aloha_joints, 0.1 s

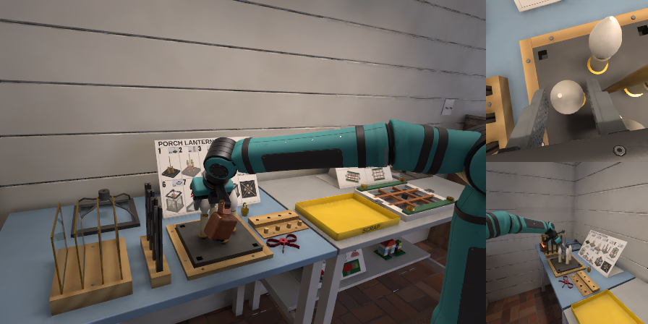R joints -29 3 102 -28 54 -122, 716 270 151, 52 -15 -84, -27 -96 0, 41. Base. Camera 78 728 555, 69 -65 -31, -67 -74 7
[-0.512, 0.045, 1.774, -0.492, 0.949, -2.136, 0.37, 0.000, 0.000, 0.000]

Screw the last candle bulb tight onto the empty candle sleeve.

[-0.477, 0.015, 1.809, -0.383, 0.828, -2.423, 0.37, 0.000, 0.000, 0.000]
